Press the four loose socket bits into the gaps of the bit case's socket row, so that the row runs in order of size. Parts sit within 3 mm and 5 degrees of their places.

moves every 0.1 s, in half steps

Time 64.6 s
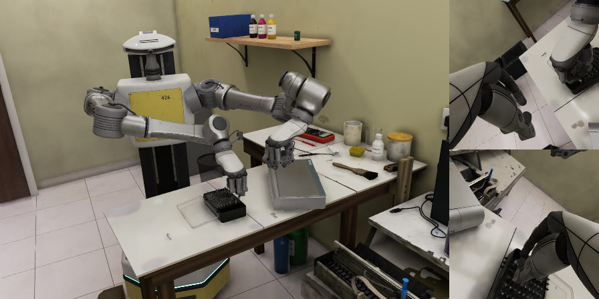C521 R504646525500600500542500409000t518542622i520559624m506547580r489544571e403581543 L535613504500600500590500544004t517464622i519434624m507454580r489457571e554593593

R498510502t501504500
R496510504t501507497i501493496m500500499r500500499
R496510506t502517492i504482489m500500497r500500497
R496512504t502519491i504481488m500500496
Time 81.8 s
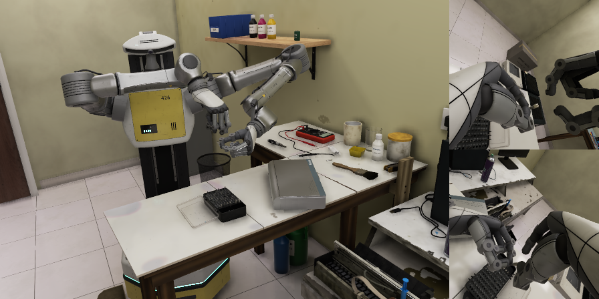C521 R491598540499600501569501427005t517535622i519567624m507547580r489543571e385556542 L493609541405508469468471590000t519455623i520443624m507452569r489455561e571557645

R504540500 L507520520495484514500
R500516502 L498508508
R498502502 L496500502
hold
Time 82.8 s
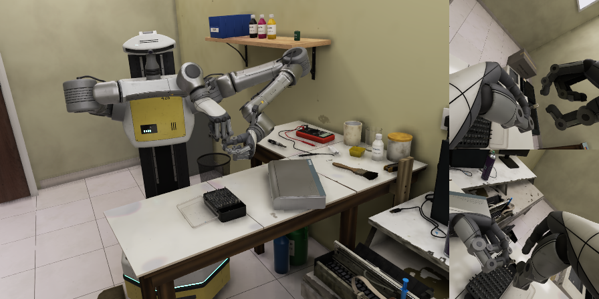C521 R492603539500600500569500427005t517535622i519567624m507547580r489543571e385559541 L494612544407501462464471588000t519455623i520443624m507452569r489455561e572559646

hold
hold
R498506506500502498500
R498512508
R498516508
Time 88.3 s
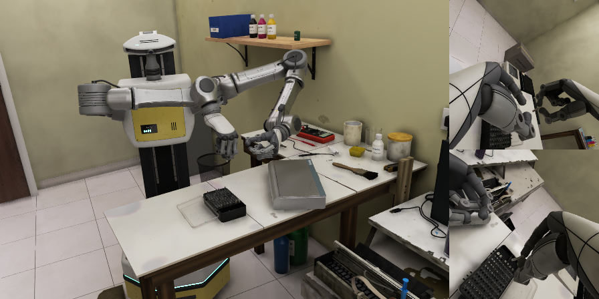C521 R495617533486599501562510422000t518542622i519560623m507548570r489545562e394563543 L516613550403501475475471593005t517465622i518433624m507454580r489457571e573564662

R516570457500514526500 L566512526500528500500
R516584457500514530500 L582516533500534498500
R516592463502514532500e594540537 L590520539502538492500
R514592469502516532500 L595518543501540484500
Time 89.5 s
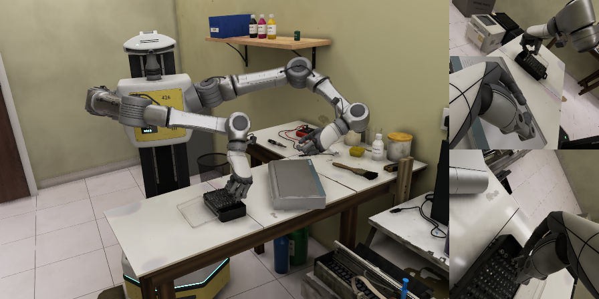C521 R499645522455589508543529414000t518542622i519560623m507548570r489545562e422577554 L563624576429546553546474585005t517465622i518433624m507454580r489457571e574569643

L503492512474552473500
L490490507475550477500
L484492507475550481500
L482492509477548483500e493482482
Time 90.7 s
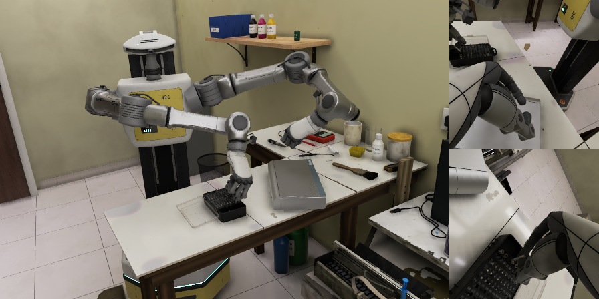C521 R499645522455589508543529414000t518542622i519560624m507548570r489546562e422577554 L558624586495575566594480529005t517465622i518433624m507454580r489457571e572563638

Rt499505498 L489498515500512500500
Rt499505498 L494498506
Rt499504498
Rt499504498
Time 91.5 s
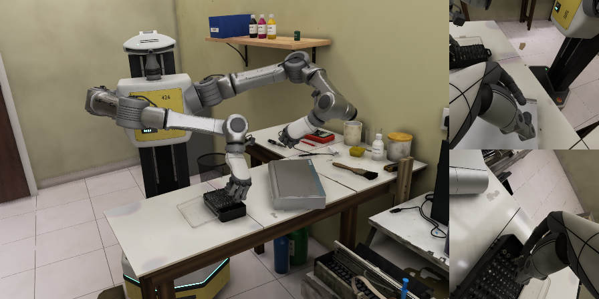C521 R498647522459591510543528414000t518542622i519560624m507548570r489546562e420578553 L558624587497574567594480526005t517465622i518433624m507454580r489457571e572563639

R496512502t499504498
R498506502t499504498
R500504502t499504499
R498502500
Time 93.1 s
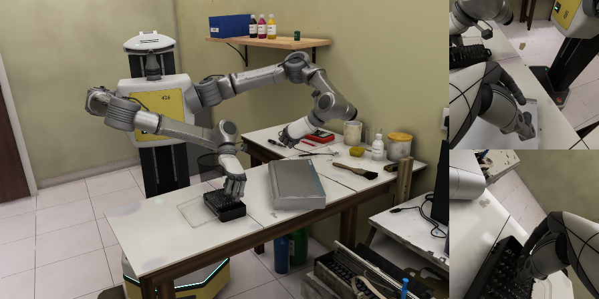C521 R498649523475595481544494411000t518542622i519560624m507548570r489546562e413577548 L558624587497574567594480526005t517465622i518433624m507454580r489457571e572563639

hold
Rt500503499i500497499
R498498502t500501500i500499500
Rt500499500i500501500
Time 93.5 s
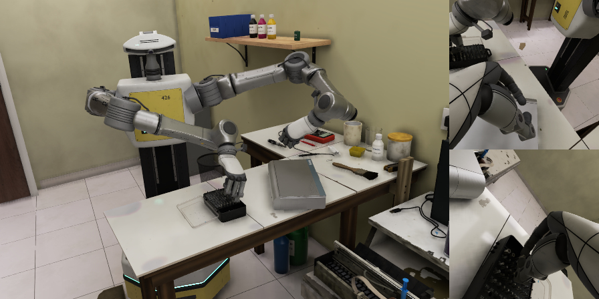C521 R498649523474595481544494411000t518541622i519561624m507548570r489546562e413577548 L558624587497574567594480526005t517465622i518433624m507454580r489457571e572563639

hold
Rt500499500
Rt500499500i500501500
Rt500497500i500503500
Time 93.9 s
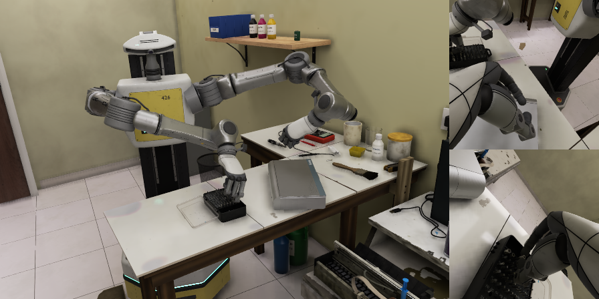C521 R498649523474595481544494411000t518540622i519562624m507548570r489546562e413577548 L558624587497574567594480526005t517465622i518433624m507454580r489457571e572563639

Rt499496500i499504500
Rm500499503r500499503
Rm500499506r500499505
Rm499500506r500499506
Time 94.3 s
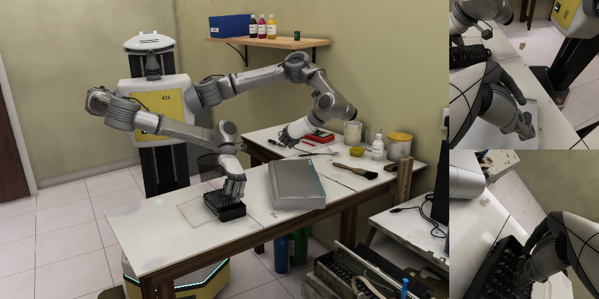C521 R498649523474595481544494411004t517536622i518566624m507547574r489545566e413577548 L558624587497574567594480526005t517465622i518433624m507454580r489457571e572563639

Rm499500505r500499504
hold
Rm500500501
hold
R498492502
R498488502
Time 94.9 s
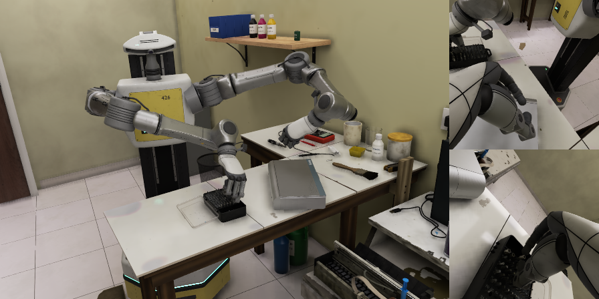C521 R498649523474595481544494411004t517536622i518566624m507547577r489544569e413577548 L558624587497574567594480526005t517465622i518433624m507454580r489457571e572563639

R498482502m500500501r500500501
R498478500502500498500t500499500m500500502r500500502
R496474500511502485500
R494474500520502473500m500500502
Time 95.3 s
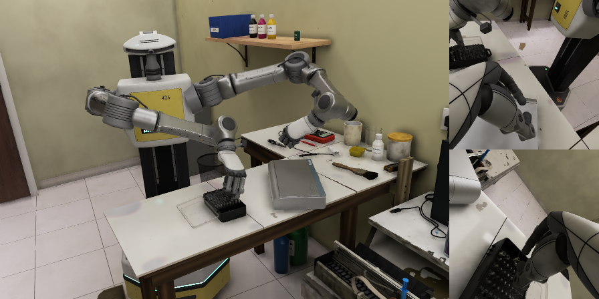C521 R498645523478596484544495410005t517536622i518566624m507547579r489544570e410575547 L558624587497574567594480526005t517465622i518433624m507454580r489457571e572563639

R494474500526502464500r500500501
R496476500526502464500e440512473
R496484502517500477500e463510484
R498492502e488506495
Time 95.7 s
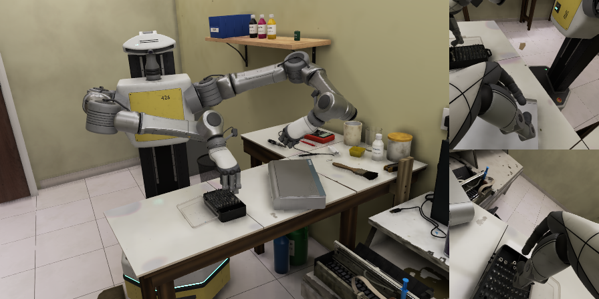C521 R498641524499600500542500409005t517535622i518566624m507546580r489544571e398577542 L557624587497574567594480526005t517465622i518433624m507454580r489457571e572563639

hold
hold
R498506500t500501500i500497499
R496512498t501505500i501494499
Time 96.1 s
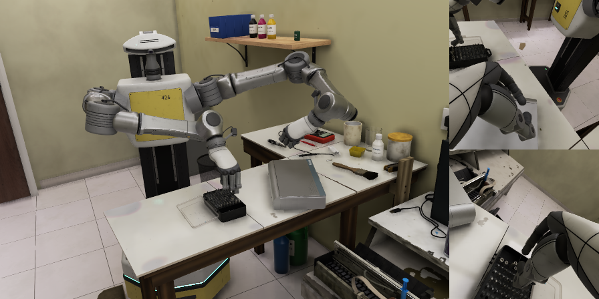C521 R499642524500600500543500409005t517536622i518566624m507546580r489544571e398578542 L558624587497574567594480526005t517465622i518433624m507454580r489457571e572563639

R498516498
R498514498t501505500i501495500
R498512500t501505500i500495500
R496510502t501505500i500495500
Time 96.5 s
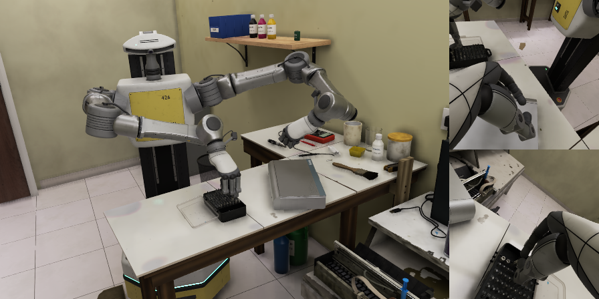C521 R499645523500600500542500409000t518542622i519559624m507546580r489544571e398580541 L558624587497574567594480526005t517465622i518433624m507454580r489457571e572563639

R498510502t501505500i500496500
R498510502t500506498i501493497m500501499r500500499
R498510504t501510496i502489494m500500496r500500497
R498510504t500504498i501495497
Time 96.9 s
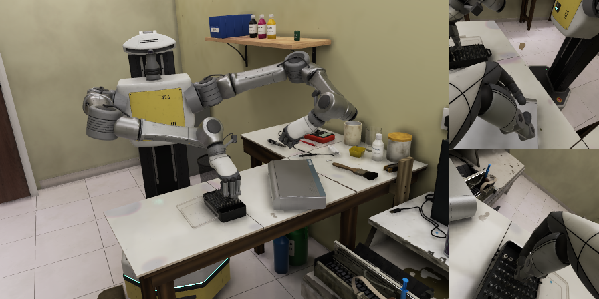C521 R499647523500600500543500409000t519545622i520556624m507547578r489544570e398582541 L558624587497574567594480526005t517465622i518433624m507454580r489457571e572563639

R498512504t502513495i503487493m500500497r500500497
R498512504t503523488i505478485m500500497r500500497
R498514504t504528484i507473480m500500497r500500497
R498516502t503527484m500500497r500500497
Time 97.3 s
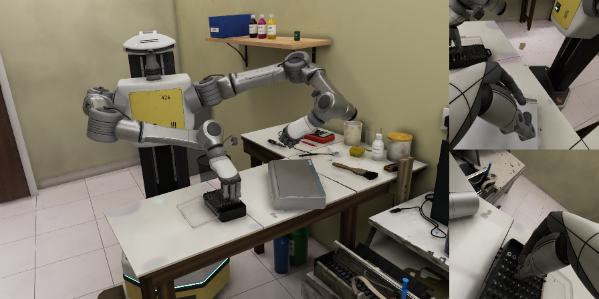C521 R499650524500600500542500409000t519546621i520556624m507547574r489544566e399584541 L558624587497574567594480526005t517465622i518433624m507454580r489457571e572563639

R498520502t503527485i506474480m500500497r500501497
R498520502t503527485m500500497r500501497
Rt503527485m500500497r500501497
Rt503527485m500501497
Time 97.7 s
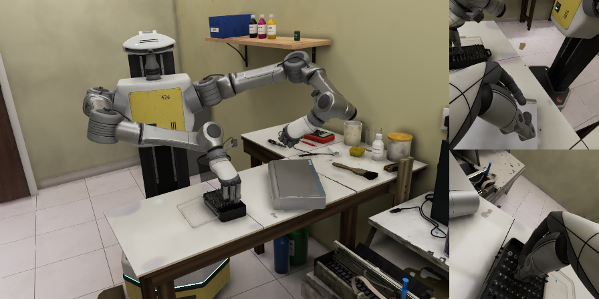C521 R499651524500600499542499409000t519546621i520556623m507547570r489545562e399585541 L557624587497575567594480526005t517465622i518433624m507454580r489457571e572563638

Rt503527486r500501498
R496518504t503527486m500501498
Rt503527486m500501499r500501499
Rt503527486
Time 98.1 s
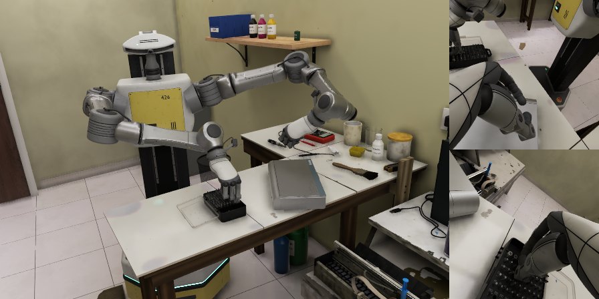C521 R499651524500600499542499409000t519546621i520556623m507548568r489546560e399585541 L557624587497574567594480526005t517465622i518433624m507454580r489457571e572563638

Rt503527486
Rt503527486
Rt503527486
Rt503527486
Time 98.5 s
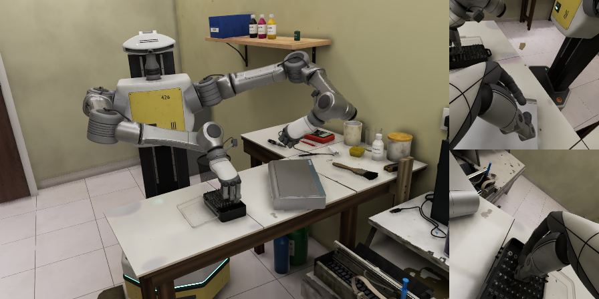C521 R499651524500600500542499409000t519546621i520556623m507549568r489546560e399585541 L557624587497574567594480526005t517465622i518433624m507454580r489457571e572563638

Rt503527486
Rt503527486
Rt503527486
Rt503527486
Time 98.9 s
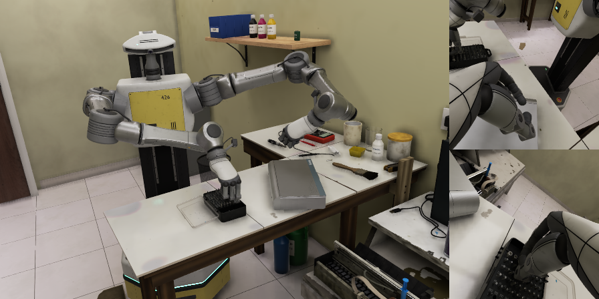C521 R499651524500600500542499409000t519546621i520556623m507549568r489546560e399585541 L557624587497575567594480526005t517465622i518433624m507454580r489457571e572563638

Rt503527486
Rt503527486
Rt503527486
Rt503527486
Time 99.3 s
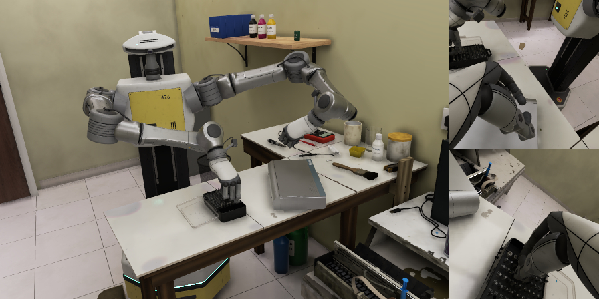C521 R499651524500600500542499409000t519546621i520556623m507549568r489546560e399585541 L557624587497575567594480526005t517465622i518433624m507454580r489457571e572563638

Rt503527486
Rt503527486
Rt503527486
Rt503527486
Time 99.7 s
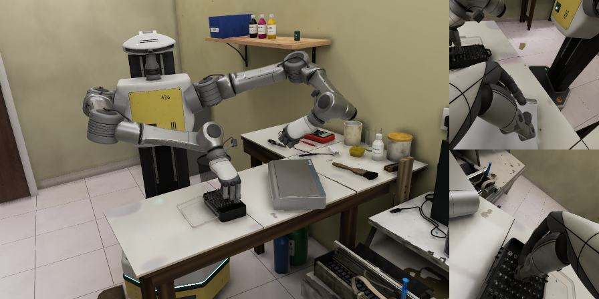C521 R499651524500600500542499409000t519546621i520556623m507549568r489546560e399585541 L557624587497575567594480526005t517465622i518433624m507454580r489457571e572563638

Rt503527486
Rt503527486
Rt503527486
Rt503527486
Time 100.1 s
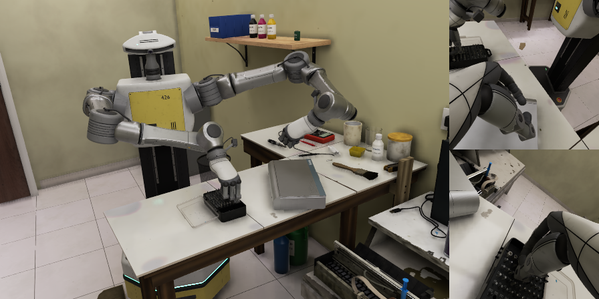C521 R499651524500600500542499409000t519546621i520556623m507549568r489546560e399585541 L557624587497575567594480526005t517465622i518433624m507454580r489457571e572563638

Rt503527486
Rt503527486
Rt503527486
Rt503527486
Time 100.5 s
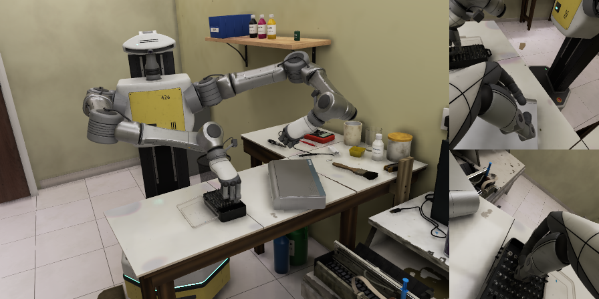C521 R499651524500600500542499409000t519546621i520556623m507549568r489546560e399585541 L557624587497575567594480526005t517465622i518433624m507454580r489457571e572563638

Rt503527486
Rt503527486
Rt503527486
Rt503527486
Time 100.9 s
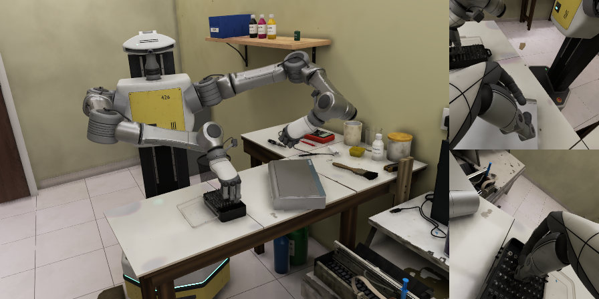C521 R499651524500600500542499409000t519546621i520556623m507549568r489546560e399585541 L557624587497575567594480526005t517465622i518433624m507454580r489457571e572563638

Rt503527486
Rt503527486
Rt503527486
Rt503527486
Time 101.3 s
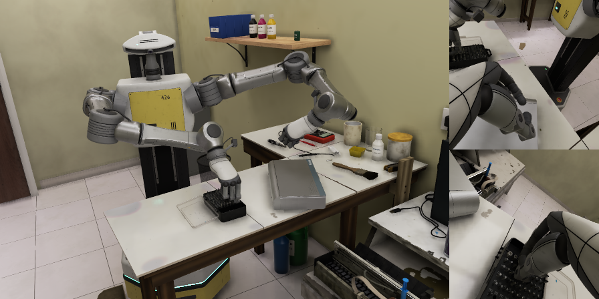C521 R499651524500600500542499409000t519546621i520556623m507549568r489546560e399585541 L557624587497575567594480526005t517465622i518433624m507454580r489457571e572563638

Rt503527486
Rt503527486
Rt503527486
Rt503527486
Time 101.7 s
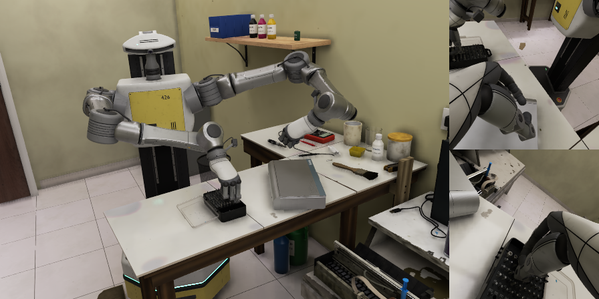C521 R499651524500600500542499409000t519546621i520556623m507549568r489546560e399585541 L557624587497575567594480526005t517465622i518433624m507454580r489457571e572563638

Rt503527486
R498516504t503527486
R498502504t503527486e506496504 L506500508498510500500
R496484504t503527486e500484500 L517500517492520500500
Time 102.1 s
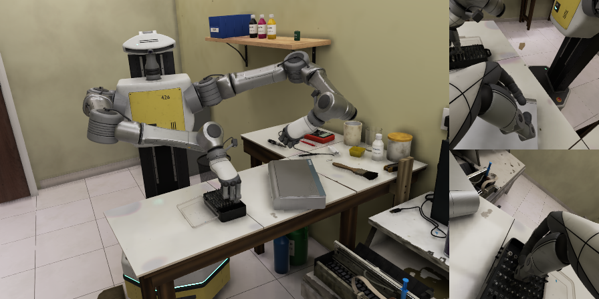C521 R499651524500600500542500409000t519546621i520556623m507549568r489546560e399584541 L558624588499575566595480524005t517465622i518433624m507454580r489457571e572563638

R496468504500500500500t503527485e498476500 L530502528486532501500
R496452502t503527485 L536502538482542501500
R498442502t503527485 L539504544480548503500
R498442502t503527485 L541506542480548505500
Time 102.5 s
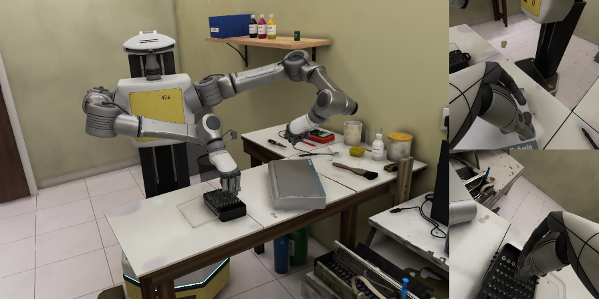C521 R499643524500600500543500409000t519546621i520555623m507549568r489546560e398579541 L566626594514582555599483499005t517465622i518433624m507454580r489457571e572562644

R498460500t503527485 L543510542480548507500
Rt503527485 L542512540482548509500
Rt503527485 L540514540482548509500
Rt505522488i505478484m500501498r500501498 L542514540485548511500
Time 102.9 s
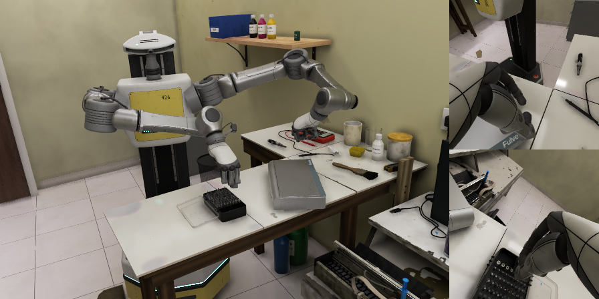C521 R499638524500600500542500409000t519546621i520555623m507549568r489546560e398576542 L576629601525590537594487468005t517465622i518433624m507454580r489457571e573561651

Rt504516492i504484489m500501497 L543516542485548513500
Rt502510495i502489493r500501498 L542518540487546513500
Rt501504498i502495497m500501497r500501498 L542520540487546515500
Rt500499500i500501500m500500499r500501499 L542522538489548517500
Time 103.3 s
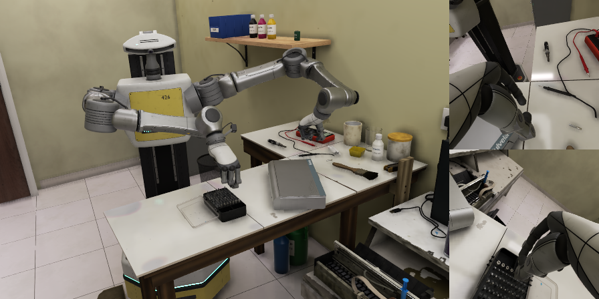C521 R499638524500600500542500409000t519546621i522556623m507550564r489547558e398576542 L585633609524595518579491440005t517465622i518433624m507454580r489457571e573561659

Rt500498500m500499503r500499502 L542524538491548517500
Ri499500499m500498506r500498504 L542526536491548517500
Rm500498507r500498505 L540530534493548518500
Rt502509496i502491494m500499506r500499505 L540534532495548518500
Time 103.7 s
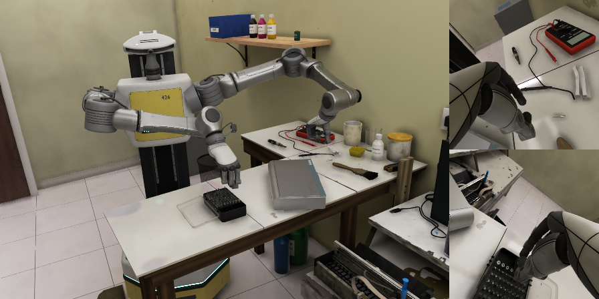C521 R499638524500600500542500409000t519543621i520557623m507548569r489545561e398576542 L594639615515599505555496417005t517465622i518433624m507454580r489457571e572561664

Rt504520490i504481487m500500503r500500503 L536538530497548518500
Rt505523487i505478483m500501498r500501499 L534540526497546518500
Rt503516492i503484489m500500497r500501497 L523534519499538516500
Rt502510495i502490493m500500497 L515524513501528512500
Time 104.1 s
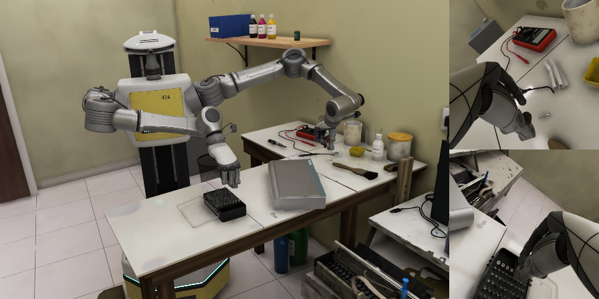C521 R499638524500600500542500409000t519545620i520555621m507548570r489546562e398576542 L601648620502600500527500404005t517465622i518433624m507454580r489457571e573562664

Rt501504498i502496497m500500497r500501497 L506512508
Rt500498501i501502501 L500502504500504500500
Rt498491502i498507503m499499512r500497511
Rt498493502
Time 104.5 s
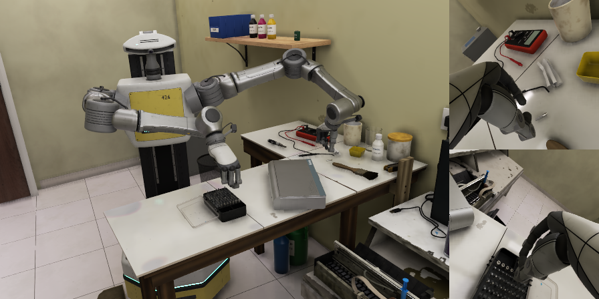C521 R499638524500600500542500409000t518542621i521558623m507547570r489546562e398576542 L602649621500600501520501402005t517465622i518433624m507454580r489457571e573563663

R498498502t499496502i499503502 L498500500
Rt500499501 L496516498498502500500
Rt500501500i500498500 L494534498498504500500
Rt501502500i500497500 L494540500
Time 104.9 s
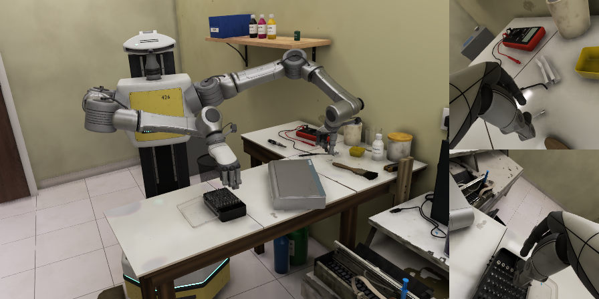C521 R499638524500600500542500409000t518538622i520561624m506547580r489543572e398576542 L601653621500600500519500402005t517465622i518433624m507454580r489457571e573564662

Ri500496499 L496536500
Rt500503500 L498528502e503506476
Rt500503500 L498520500
Rt501504500 L498510500
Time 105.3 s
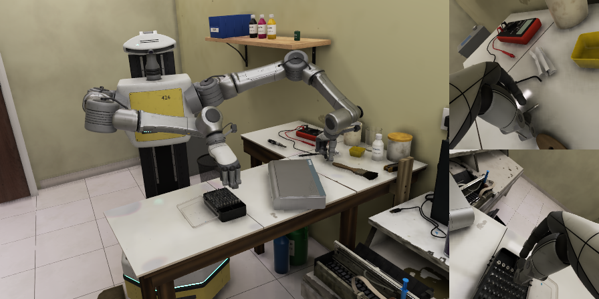C521 R499638524500600500542500409000t518541622i520558624m506547580r489543572e398576542 L601660620500600500519500402005t517465622i518433624m507454580r489457571e573565659

Rt501504500 L496508502
Rt501503498i500498498r500500499 L498504502
Rt503514494i502487492m500500497r500500497
Rt505523487i505478484
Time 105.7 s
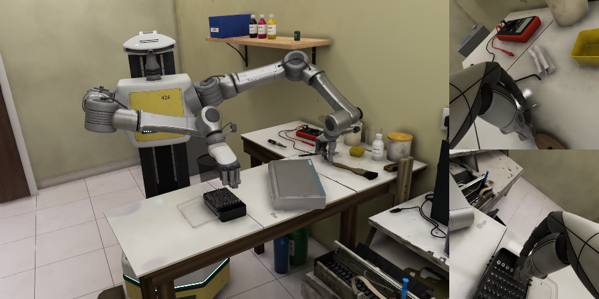C521 R499638524500600500542500409000t519545621i520557622m506547580r489543570e398576542 L601661621500600500519500402005t517465622i518434623m507454580r489457571e574565659

Rt504519490i504482487m500500496r500500497
Rt502512494i503488492m500500497r500500497
Rt501506497i502494496m500500497r500500497 Li500500501
Rt500499500i501500500m500500497r500500497 Li500501501
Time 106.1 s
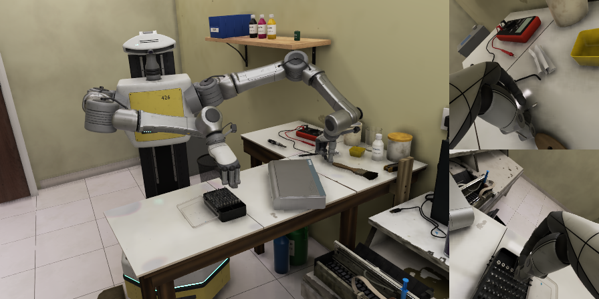C521 R499638524500600500542500409000t519545620i520556622m507547575r489543566e398576542 L601661621500600500519500402005t517465622i518434623m507454580r489457571e574565659

Rt499497501i500503501m500500497r500501497 Lt501496501i501504501
Rm500500497r500501497 L498502500
Rm500501498 Lt501495500i501505500
Rt502509496i502492495m500501500r500501501 L498502500500502500500t501494500i500504501
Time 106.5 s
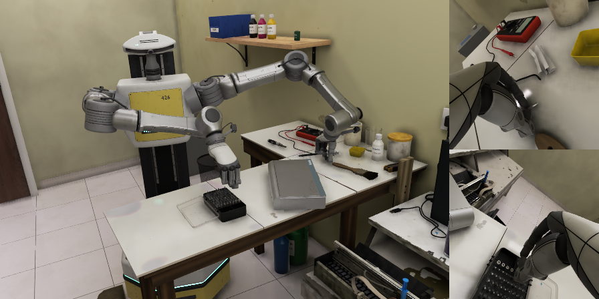C521 R499638524500600500542500409000t518543621i520559623m507548571r489544563e398576542 L601661621500600500519500402000t518460622i520439623m507454580r489457571e574565659

Rt504519491i504482488r500501501 Li500504501
Rt505525487i505478483m500500499r500501499 Lt501495500i500504501
Rt504518491i504483488m500500497r500501497 Lt500499500i500502500
Rt502512494i503489492 Lt500496499i500503499m500499499r500500499
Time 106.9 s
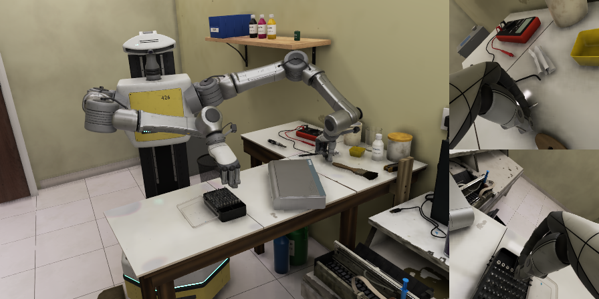C521 R499638524500600500542500409000t519546619i520556621m507548570r489546562e398576542 L601661621500600500518500402000t519456623i520442623m507454580r489457571e574565659

Rt501506497i502494496m500500497r500501497 Lt500494498i500504498m500500497r500500497
Rt500499500i501500500m500501497 Lm500500496
Rt499494502i500505503r500501498 Lr500500497
Ri499505502m500501500r500500501 L498500500m500500497r500500497
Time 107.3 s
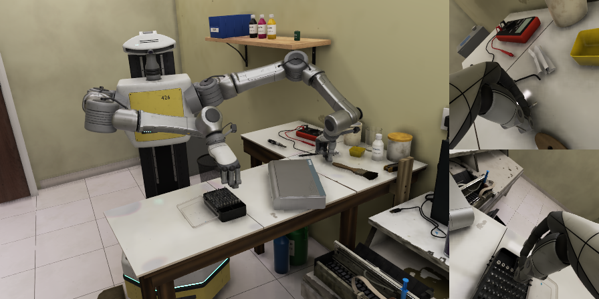C521 R499638524500600500542500409000t519543620i520559622m507549567r489547559e398576542 L601661621500600500518500402000t519456622i519442623m507453576r489457568e574565658

Rm500499503r500499503 L498496500m500500497r500500497
Rt502508497i502491495m500499505r500498504 L498490500
Rt504520491i504480488m500499504 L498482500t500495498m500500497r500499497
Rt505526487i505475483m500500501r500500501 L498478502
